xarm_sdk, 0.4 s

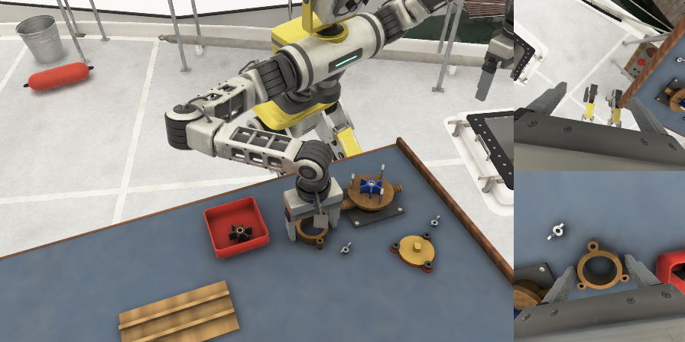R 414 -354 860, 0 1 -100, -28 -96 -1, 86. L 459 131 1041, 0 0 -100, 0 -100 0, 110. Base. Camera 857 -721 1642, -61 34 -72, 55 83 -8
right.set_servo_cartesian([414.4, -353.9, 860.3, -179.7, 0.1, -16.0])
right.set_gripper_position(666)
left.set_servo_cartesian([459.0, 131.4, 1041.1, -180.0, 0.0, 0.0])
left.set_gripper_position(850)
base.move(0.0, 0.0, 0.0)

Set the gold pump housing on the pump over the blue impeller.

right.set_servo_cartesian([414.5, -354.1, 857.7, -179.7, 0.1, -16.0])
right.set_gripper_position(357)
left.set_servo_cartesian([458.9, 131.5, 1041.1, -180.0, 0.0, 0.0])
base.move(-0.1, 0.0, 0.0)
